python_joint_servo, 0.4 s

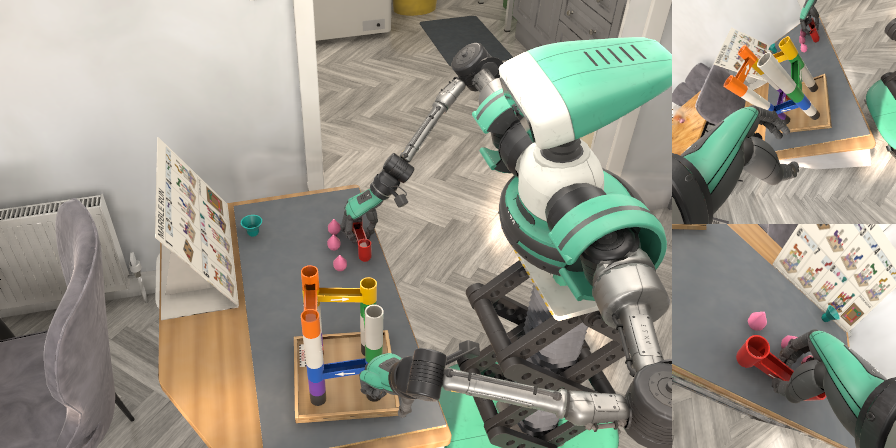R joints 83 99 -113 129 25 -34 65, 376 -355 761, 1 0 -100, 100 0 1, 21, tips 16 29 124, 23 64 125, 6 64 126, -10 41 64, -21 39 58. L joints 77 81 -69 108 114 -65 -49, 454 284 935, 1 0 -100, -34 94 0, 46, tips 15 -16 124, 24 -77 125, 7 -77 125, -10 -40 66, -22 -39 60. Torso joints 224. Base. Camera 647 967 1942, -12 -76 -64, -98 19 -4
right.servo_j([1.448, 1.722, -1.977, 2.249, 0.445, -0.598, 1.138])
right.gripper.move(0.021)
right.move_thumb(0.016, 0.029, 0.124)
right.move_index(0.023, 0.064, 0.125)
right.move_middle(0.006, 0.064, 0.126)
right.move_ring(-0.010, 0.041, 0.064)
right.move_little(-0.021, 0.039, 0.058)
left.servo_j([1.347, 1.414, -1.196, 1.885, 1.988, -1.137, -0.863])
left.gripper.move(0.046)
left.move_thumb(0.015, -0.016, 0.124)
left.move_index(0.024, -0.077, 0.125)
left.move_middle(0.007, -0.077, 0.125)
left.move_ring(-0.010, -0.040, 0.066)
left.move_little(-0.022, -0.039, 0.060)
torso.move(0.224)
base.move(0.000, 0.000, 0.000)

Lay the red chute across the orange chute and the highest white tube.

right.servo_j([1.450, 1.751, -1.940, 2.282, 0.505, -0.620, 1.085])
right.gripper.move(0.005)
right.move_thumb(0.018, 0.054, 0.114)
right.move_index(0.022, 0.053, 0.121)
right.move_middle(0.005, 0.051, 0.120)
right.move_ring(-0.010, 0.041, 0.060)
right.move_little(-0.020, 0.040, 0.055)
left.servo_j([1.347, 1.415, -1.196, 1.886, 1.989, -1.137, -0.863])
left.gripper.move(0.047)
left.move_ring(-0.010, -0.040, 0.065)
left.move_little(-0.021, -0.039, 0.060)
